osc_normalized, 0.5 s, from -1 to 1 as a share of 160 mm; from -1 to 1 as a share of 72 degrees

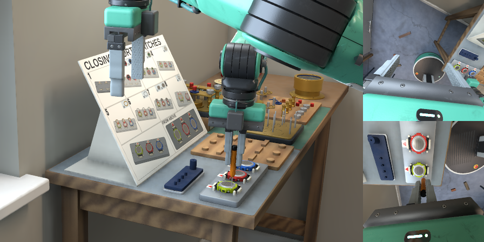R 469 -38 92, 0 1 -100, -100 1 0, 11. L 629 218 308, 0 0 -100, 0 -100 0, 110. Base. Camera 373 1141 545, 17 -94 -30, -98 -19 4

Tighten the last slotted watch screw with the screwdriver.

[-0.003, 0.008, 0.006, 0.002, 0.005, -0.805, 1.00, 0.000, 0.000, 0.000, 0.000, 0.000, 0.000, -1.00, 0.000, 0.000, 0.000]
